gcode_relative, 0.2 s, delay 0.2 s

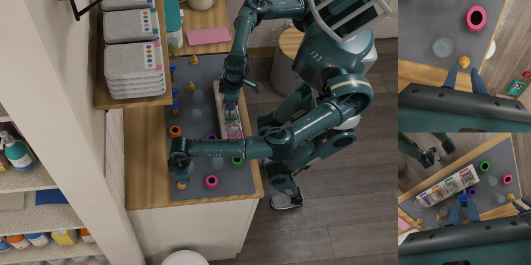R 423 162 1116, -1 -1 -100, 25 97 -1, 14. L 611 354 961, -1 0 -100, -2 100 0, 30. Base. Camera 627 984 2290, -6 -52 -85, -100 9 1

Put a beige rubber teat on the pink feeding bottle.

T1 G91 G1 X-1.5 Y2.3 Z0.3 A0.0 B0.0 C0.0 S8.5
